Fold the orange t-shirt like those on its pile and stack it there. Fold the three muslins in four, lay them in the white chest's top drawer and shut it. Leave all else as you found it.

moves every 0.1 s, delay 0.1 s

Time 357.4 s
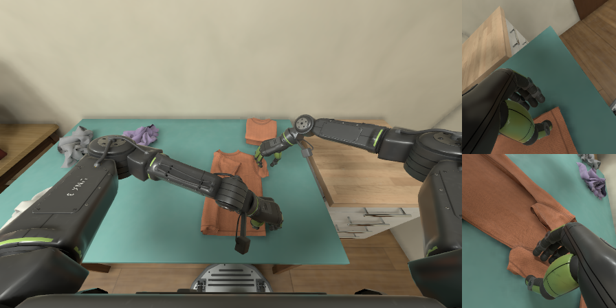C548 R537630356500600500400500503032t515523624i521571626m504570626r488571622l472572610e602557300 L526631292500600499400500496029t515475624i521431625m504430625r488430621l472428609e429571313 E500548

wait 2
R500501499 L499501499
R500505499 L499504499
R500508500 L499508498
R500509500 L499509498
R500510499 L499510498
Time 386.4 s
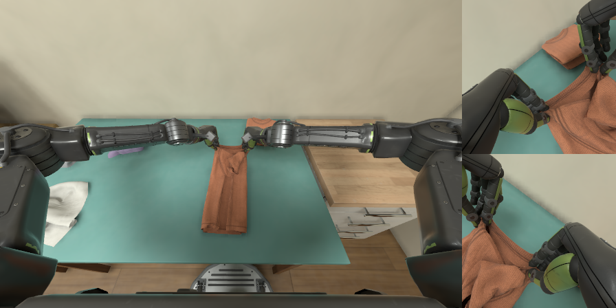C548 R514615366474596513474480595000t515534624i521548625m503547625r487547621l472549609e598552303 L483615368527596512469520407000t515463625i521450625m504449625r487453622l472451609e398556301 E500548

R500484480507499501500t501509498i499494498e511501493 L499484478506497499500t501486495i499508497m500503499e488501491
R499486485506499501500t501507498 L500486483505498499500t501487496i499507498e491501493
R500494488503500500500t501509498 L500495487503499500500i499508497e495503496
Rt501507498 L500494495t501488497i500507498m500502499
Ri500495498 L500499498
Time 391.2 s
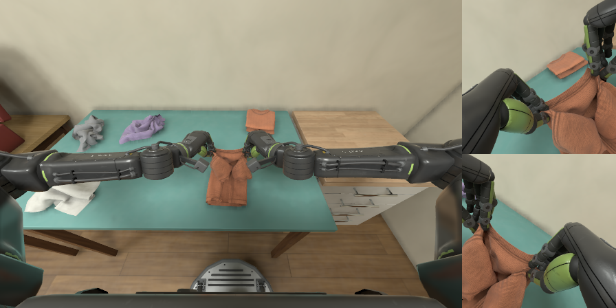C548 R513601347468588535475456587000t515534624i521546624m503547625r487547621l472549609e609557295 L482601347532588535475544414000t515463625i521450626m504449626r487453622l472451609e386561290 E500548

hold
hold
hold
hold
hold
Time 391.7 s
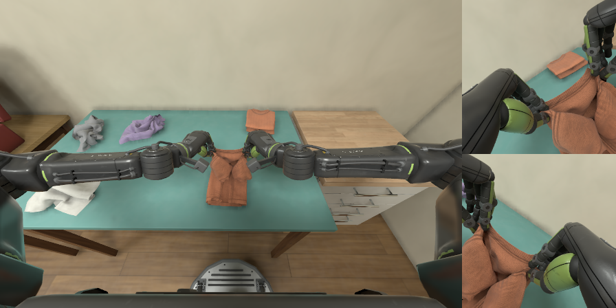C548 R513601347468588535475456586000t515534624i521546624m503547625r487547621l472549609e609557295 L482601347532588535475544414000t515463625i521450626m504449626r487453622l472451609e386561290 E500548

R500502494502500500500 L500502494502500500500
R500506489504501500500 L499506489504499500500
R499510484506501501500 L499510484505499499500
R499512481507501501500 L499512481507499499500
R499513480507502501500 L499514480507498499500
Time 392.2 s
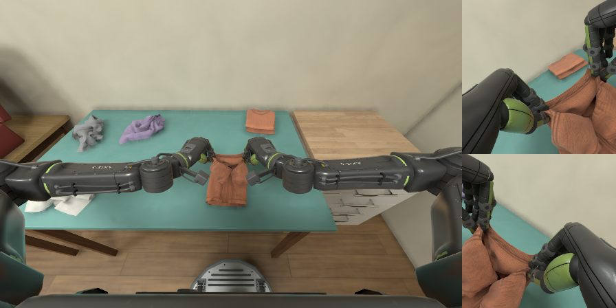C548 R512604342468585541477450584000t515534624i521546624m503547625r487547621l472549609e609562294 L482604343532585541476549416000t515463625i521450626m504449626r487453622l472451609e385565289 E500548

R499514480507502501500 L499514480507499499500
R499516481507501501500e497521497 L499515480507499499500
R499516482506501501500 L499516481506498499500e501518493
R498516482506502501500 L499516482506498499500
R499516482506502501500 L500516483506499499500
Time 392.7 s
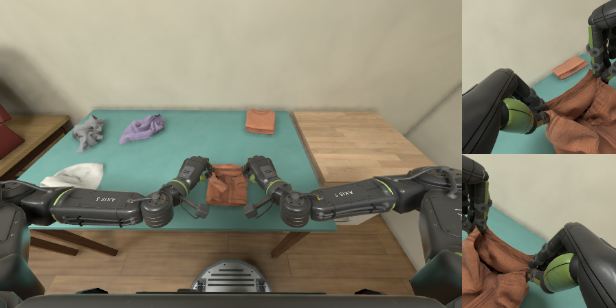C548 R512612334468579552480441578000t515534624i521546624m503547625r487547621l472549609e608574292 L481612334532579552480559422000t515463625i521450626m504449626r487453622l472451609e385577284 E500548

R499517482506501501500 L500518483506499499500t501487496
R499517483506500501500 L500517483506499499500
R500517483505500501500 L500516483505500499500
R501517484505500501500e496516493 L500516483505500499500
R500517484505500501500e496516493 L500517483505500499500
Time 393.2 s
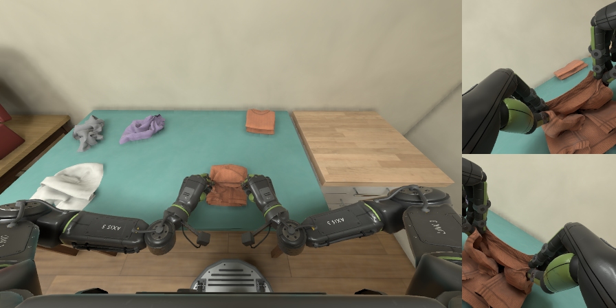C548 R512622324467572561482431571000t515534624i521546624m503547625r487547621l472549609e606586288 L481622324533572561482569429000t515463625i521450626m504449626r487453622l472451609e386587278 E500548

R500518483505500501500e495517492 L500518483505500499500
R500518483505500502500e495517492 L500518484505500499500
R500517485505500502500 L500517484505501499500
R500513488504500501500 L500513487504500499500
R500509491 L500509492503500499500e504506498
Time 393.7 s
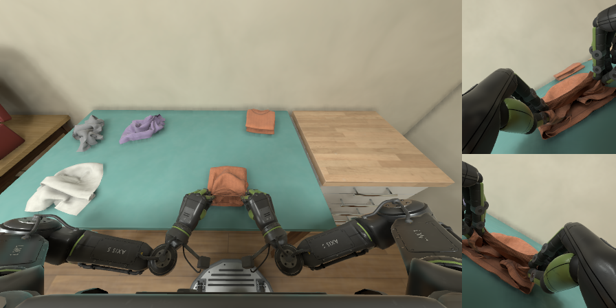C548 R512631316465565568484424564000t515534624i521546624m503547625r487547621l472549609e603595284 L481631316535565568484575436000t515463625i521450625m504449626r487453622l472451609e387595273 E500548

R500504495501500500500 L500505496
hold
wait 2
R501500499 L500499499
R501500498501500500500 L500499498501500500500
R501501496 L500500496
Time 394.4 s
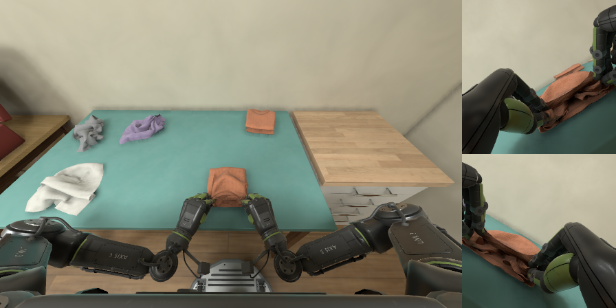C548 R512633315465563569485423562000t515534624i521546624m503547625r487547621l472549609e603597283 L481634315535563569484577438000t515463625i521450625m504449626r487453622l472451609e388597273 E500548

R501501493502500501500 L500501493502500499500
R501501492503500501500 L499502491503500499500
R501502491503500501500 L499502491503500499500
R501502492503500501500 L500501492503500499500
R501501494 L500500494
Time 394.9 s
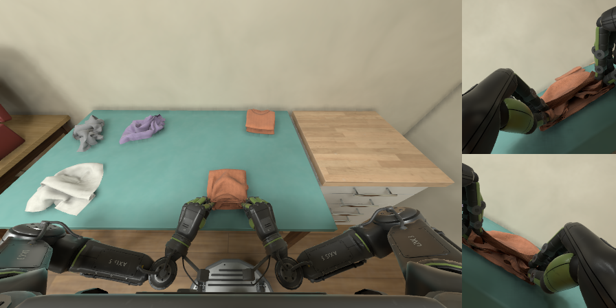C548 R512634312464560572485421559000t515534624i521546624m503547625r487547621l472549609e602600281 L481634312536560572485579441000t515463625i521450625m504449626r487453622l472451609e388599271 E500548

R501500496502500500500 L500500496502500500500
R500500497
hold
hold
hold
hold
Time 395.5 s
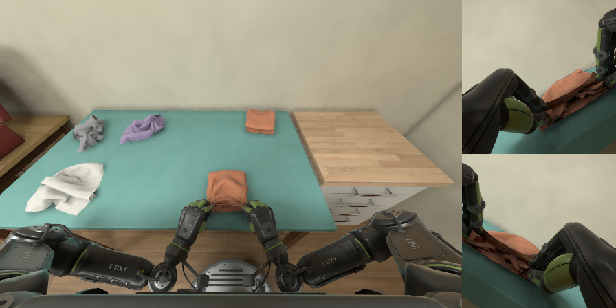C548 R512635310464558573486419557000t515534624i521546624m503547625r487547621l472549609e602601280 L481635310536558573485581443000t515463625i521450625m504449626r487453622l472451609e389600270 E500548

hold
L500500500
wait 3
Rt500506498i500498499m501500500r500502500l500502500 Lt500489497i500506498m500501499r500499500l500498500
Rt500502499i500509502m500507501r500508501l499507501 Lt500497498i500497500m500495499r500493500l499491501
Rt500496500i500515502m501510499r500515501l499517501 Lt500506499i500488500m500489500r499481502l499485501
Rt500495500i500519501m500515500r499518501l500517500 Lt500509499i499489499m500486500r500486500l499483500
Rt500494501i500515500r500512500l501513500 Lt500511499i500485498l501492499
Ri500509499m500509501l501506499 Lt500506500i500491499r501495498l501495499
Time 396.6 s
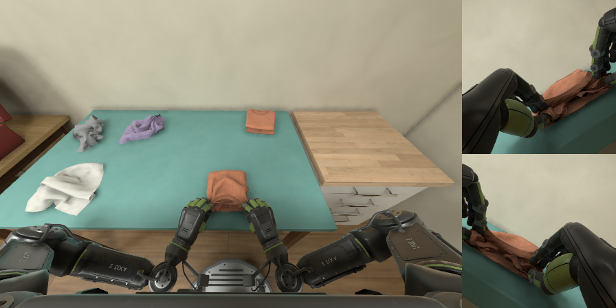C548 R512635310464558573486419557010t515531624i521557626m504557624r487560622l471562610e602601280 L481635310536558573486581443010t515466624i521443626m504440625r487439623l471438610e389600270 E500548

Ri500503500 Li500495501l501497499
Lr500497500
hold
hold
hold
hold
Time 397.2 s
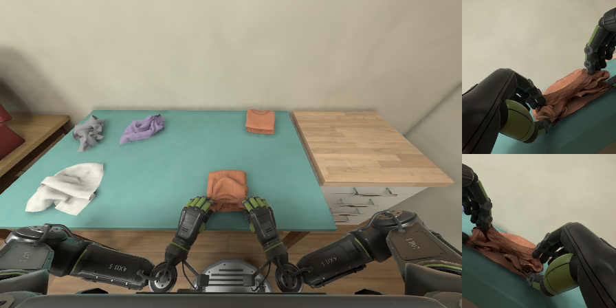C548 R512635310464558573486419557023t515528625i521566626m504566625r487566622l472568609e602601280 L481635310536558573486581443023t515472624i521434626m504434626r487434622l473432609e389600270 E500548

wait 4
R501499496499500500500 L499499496499500500500
R502499493 L498498492498499500500
R503498490498500500500e502499499 L497498489497499500500
R503496488496500499500 L497497487497500501500
R503493487495500499500 L496494486496501501500
R504491487495500499500 L496490487495500501500e493493498
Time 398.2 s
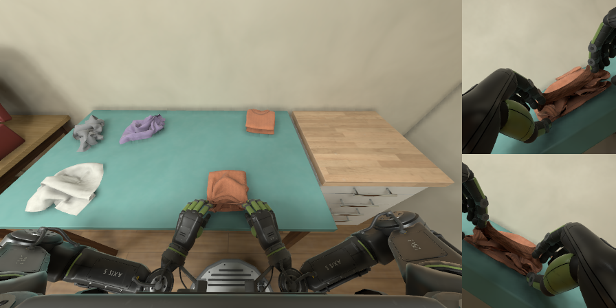C548 R513634306464561571485421560023t515528625i521566626m504566625r487566622l472568609e603601279 L480634306535561571485579440023t515472624i521434626m504434626r487434622l473432609e387599268 E500548

R505489491495500499500 L496488492494500502500
R505488496494500499500 L497487497494500502500
R504486500494499499500 L497486500494500501500
R503485501494499498500 L496486501494500501500
R503485502495500498500e505489505 L496486502495500501500
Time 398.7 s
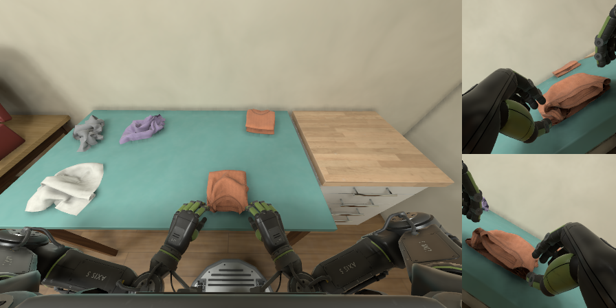C548 R516628302465569564483429568023t515528625i521566626m504566625r487566622l472568609e608597277 L477628302534569564483571432023t515472624i521434626m504434626r487434622l473432609e383595267 E500548

R503487502496500499500e503490505 L498490502497500501500
hold
R501498500499500500500
R500499500 L500499500
hold
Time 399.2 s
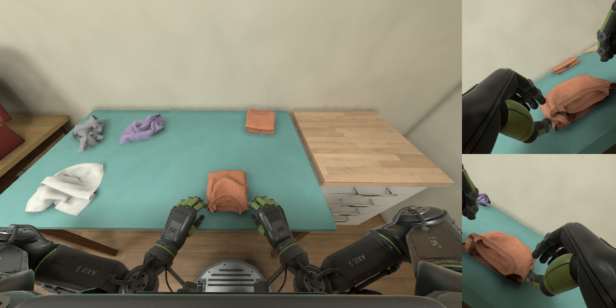C548 R517624302467574559482434572023t515528625i521566626m504566625r487566622l472568609e609593279 L476625302533573560482567428023t515472624i521434626m504434626r487434622l473432609e381591267 E500548

hold
Le498504490
Le496508479
Le496508475
L500499499e497508475
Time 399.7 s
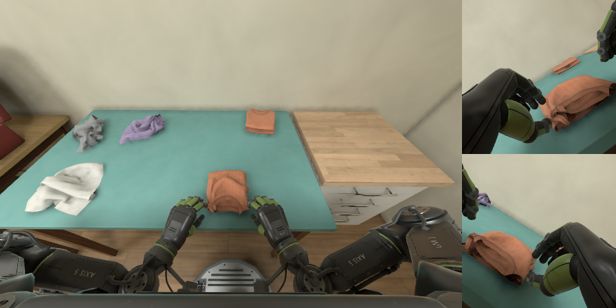C548 R517624302467574559482434573023t515528625i521566626m504566625r487566622l472568609e609593279 L476624302533573560482567428023t515472624i521434626m504434626r487434622l473432609e380593262 E500548

Le498508475
Le499508475
Le500507475
Le501507476
Le502508475
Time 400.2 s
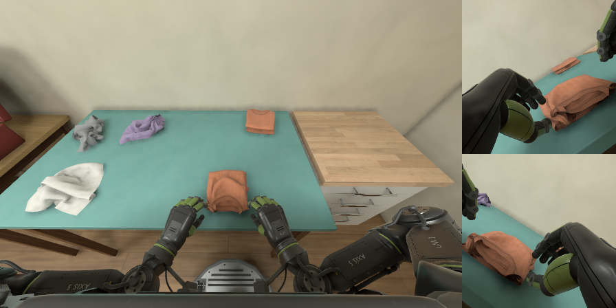C548 R517624302467574559482434572023t515528625i521566626m504566625r487566622l472568609e609593279 L476625302533573560482567428023t515472624i521434626m504434626r487434622l473432609e380597249 E500548

Le504508474
L501499500500500500500e505508474
L501500500e506508474
Le507508473
Le509508472
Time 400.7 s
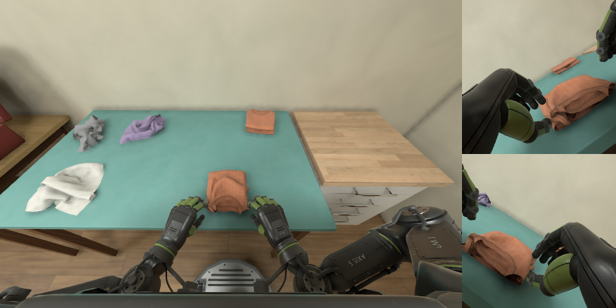C548 R517624302467574559482434572023t515528625i521566626m504566625r487566622l472568609e609593279 L476625302533573560482567428023t515472624i521434626m504434626r487434622l473432609e382602235 E500548

Le511508470
Le513507470
Le515507470
Le517507469
Le519507470
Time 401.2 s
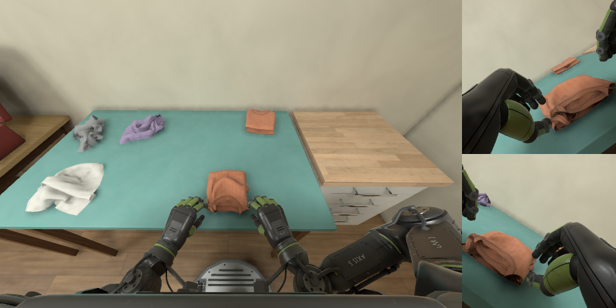C548 R517624302467573559482433572023t515528625i521566626m504566625r487566622l472568609e609593279 L476625302533573560482567428023t515472624i521434626m504434626r487434622l473432609e388606219 E500548

Le521506471
Le522506472
L500500500e522505475
Le522504477
Le522503479
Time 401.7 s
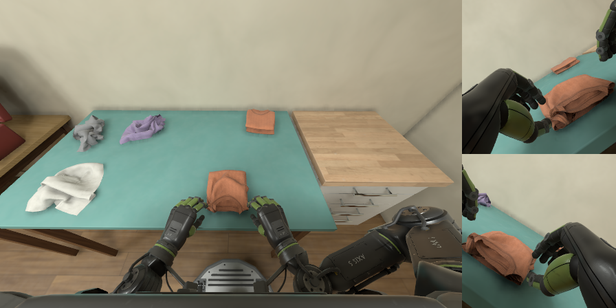C548 R517624302467574559482434572023t515528625i521566626m504566625r487566622l472568609e609593279 L476625302533573560483567428023t515472624i521434626m504434626r487434622l473432609e400609204 E500548

Le521503482
Le520503484
Le519502486
R503500504t500489500i500511500m500511500r500510499l500511500 L497500504500501500500e507502497
R508501511501498500500t500477500i500523500m500522500r500523499l499521500 L491501511500503500500e487501513
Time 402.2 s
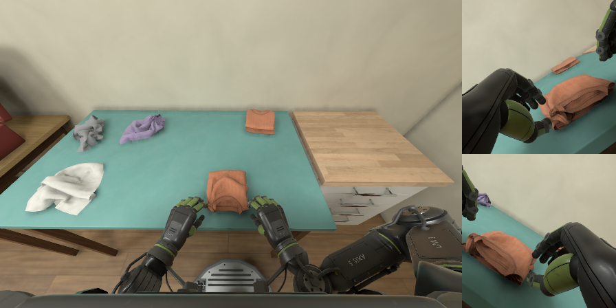C548 R517624302467573559482433572023t515528625i521566626m504566625r487566622l472568609e609593279 L476624302533573560483568428023t515472624i521434626m504434626r487434622l473432609e411610194 E500548

R511501520501496500500t500471500i500529500m500528500r501525501l499524498 L486502520500505500500
R513501527500494500500m500521500l501516497 L482501527499507500500
R511499530499492499500r500512500 L480500531499508501500
R506497531498490498500l501505498e514467499 L480498532498508501500
R502494531495488497500l500503499e509466503 L481496532496508502500
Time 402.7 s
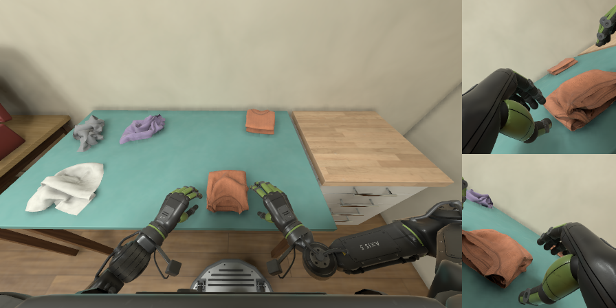C548 R522624313462573556475433570082t515498625i521596626m504595626r488593623l472594607e618580277 L469625313539573556474567430023t515472624i521434626m504434626r487434622l473432609e394609211 E500548

R501492530493487495500r500501499 L483493532495509504500
R500490527492486494500 L484492530494508505500
R500490521492486493500 L483491525494507506500
R497490515494486493500 L483490522495507506500
R494491512495486494500 L484490519496506506500
